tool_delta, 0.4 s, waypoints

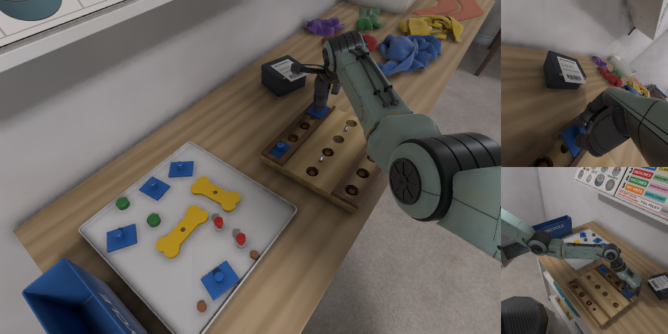R 197 515 659, 0 100 0, 24 0 97, 8, tips 19 40 149, 31 69 151, 8 67 150, -13 52 68. Base. Camera 573, -2 78 63, 100 3 0

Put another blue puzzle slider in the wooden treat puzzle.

R535421501500500500492t501509498i499493498m500498499r500499500 B500500500
